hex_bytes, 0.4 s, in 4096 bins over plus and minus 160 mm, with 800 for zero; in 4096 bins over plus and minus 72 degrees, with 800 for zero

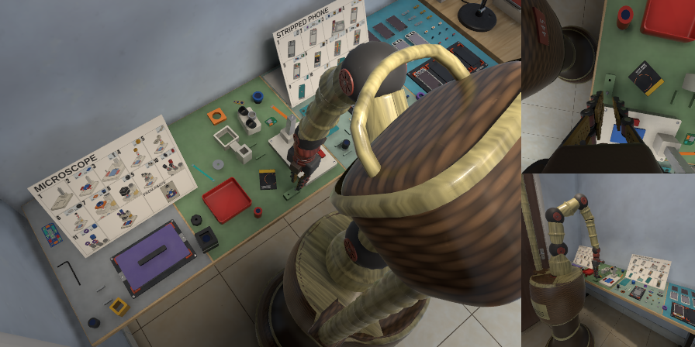R 160 1210 600, 0 100 0, -76 0 65, 18. Base. Camera 2092, 3 89 46, 100 -3 0

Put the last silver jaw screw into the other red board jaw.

8707CC89A8037FE4E1DD5800800800
